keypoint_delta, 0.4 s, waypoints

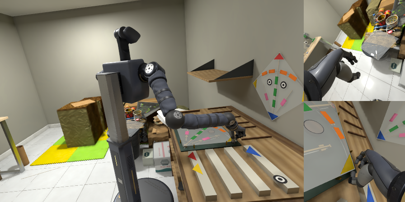R 463 553 836, 12 99 -6, 72 -5 70, 15, tips 17 26 107, 17 68 108, 7 44 75, -10 40 66, -21 39 60. L -284 363 1611, 0 100 0, 76 0 -65, 33, tips 15 -23 125, 24 -71 126, 6 -71 125, -10 -40 66, -21 -39 59. Base. Camera 1427, -3 27 96, 99 11 0

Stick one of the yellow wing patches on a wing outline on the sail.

R497501507478501518471503513t500501500i500500500m500500500r500500499l500500500 L500500500504500497497500503t500500500i500500500m500500500r500500500l500500500 B500500500
